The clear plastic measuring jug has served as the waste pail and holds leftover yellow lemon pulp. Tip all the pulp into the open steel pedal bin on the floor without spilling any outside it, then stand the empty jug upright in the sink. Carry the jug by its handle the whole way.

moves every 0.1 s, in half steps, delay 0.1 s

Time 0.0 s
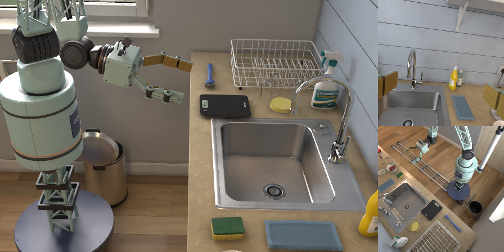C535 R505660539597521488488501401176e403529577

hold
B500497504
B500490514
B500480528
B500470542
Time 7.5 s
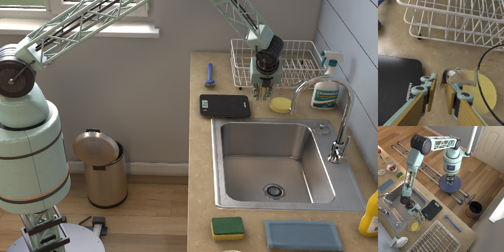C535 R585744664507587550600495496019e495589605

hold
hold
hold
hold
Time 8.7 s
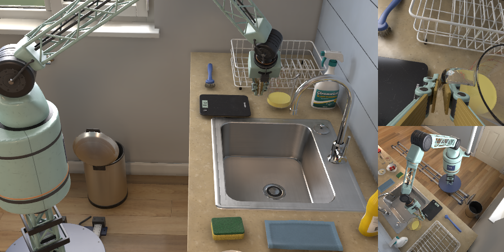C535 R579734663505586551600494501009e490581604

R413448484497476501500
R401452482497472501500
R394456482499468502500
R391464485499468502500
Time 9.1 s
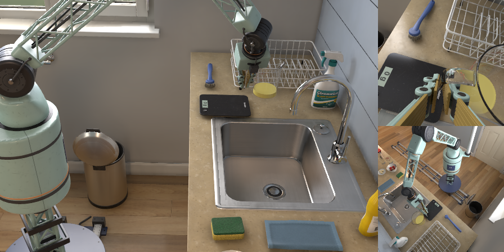C535 R560724660497586550598493519009e480568601

R394472488499470504500
R408478492499472504500
R426484494499476504500
R448490497499482504500
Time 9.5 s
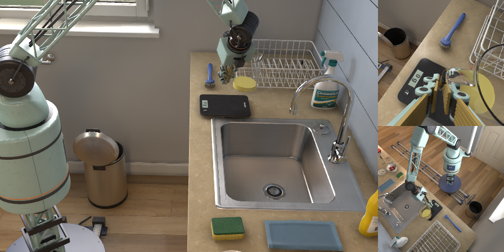C535 R541720658487587548593494536009e473560601

R465494499499488502500
hold
hold
R500498500
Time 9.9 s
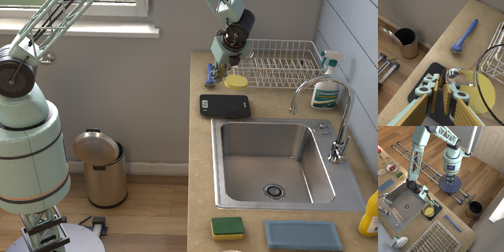C535 R536719658483587547591495541009e472559602

R500498500
hold
hold
R491500503501496498500
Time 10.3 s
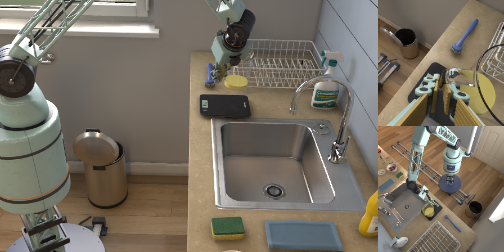C535 R536719658483587547591495541009e472559602

R478500508501492498500
R461502515501486498500
R446502518501480498500
R426504526501470498500
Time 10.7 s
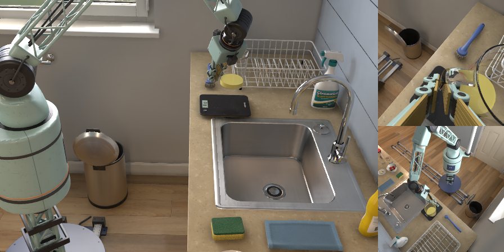C535 R529720660479587545587495550009e470558604

R413506532501464498500
R403508537500462500500
R401510539502460501500
R399512542502460501500
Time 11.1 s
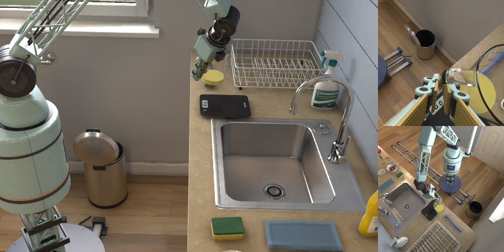C535 R510722668469587538571494571009e466556613

R399516544502460501500
R398520546502460501500
R398526546502462501500
R400530547502466501500
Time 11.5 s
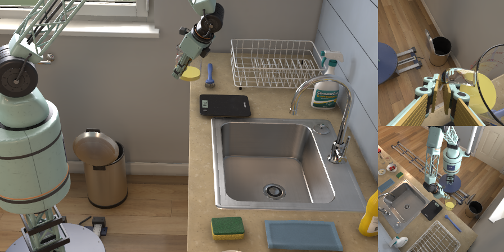C535 R489726677460587528548494587009e461556625

R401536549502468501500
R403540550502470501500
R405544551502474501500
R410548550504478501500
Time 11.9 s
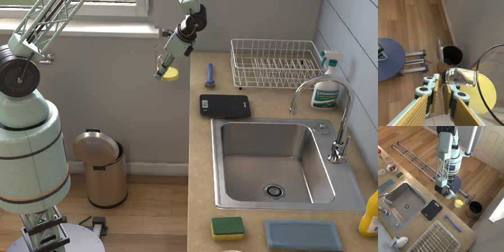C535 R469735688454587518528495596009e457560640

R411552551504480501500
R413556551504484499500
R415558552504486499500
R417560552504490499500
